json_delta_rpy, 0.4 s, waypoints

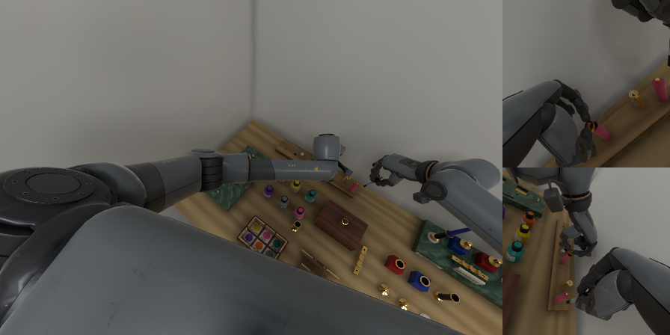R 516 -266 165, 1 -1 -100, 73 69 0, 3, tips 17 36 124, 24 55 125, 6 56 124, -14 43 57. L 586 -125 83, 2 0 -100, -91 41 -2, 3, tips 18 -32 107, 25 -57 109, 6 -44 67, -13 -41 60. Base. Head 20 60. Camera 113 22 728, 47 17 -87, 34 -94 0

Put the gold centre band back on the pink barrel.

{"right": {"position": {"x": -0.2, "y": 0.3, "z": 0.2}, "grip": 0.00, "thumb": {"thumb_x": 0.2, "thumb_y": 6.3, "thumb_z": -1.8}, "index": {"index_x": 0.0, "index_y": -3.8, "index_z": -1.5}, "middle": {"middle_x": 0.0, "middle_y": -4.6, "middle_z": -2.5}, "ring": {"ring_x": 0.1, "ring_y": 0.1, "ring_z": 0.0}}, "left": {"position": {"x": 0.6, "y": -3.7, "z": -4.6}, "grip": 0.00, "thumb": {"thumb_x": 0.6, "thumb_y": -2.6, "thumb_z": -0.9}, "index": {"index_x": 0.0, "index_y": 2.6, "index_z": -1.2}, "middle": {"middle_x": 0.0, "middle_y": 0.0, "middle_z": 0.4}, "ring": {"ring_x": 0.1, "ring_y": 0.0, "ring_z": 0.3}}, "head": {"pan": -0.1, "tilt": -0.1}}
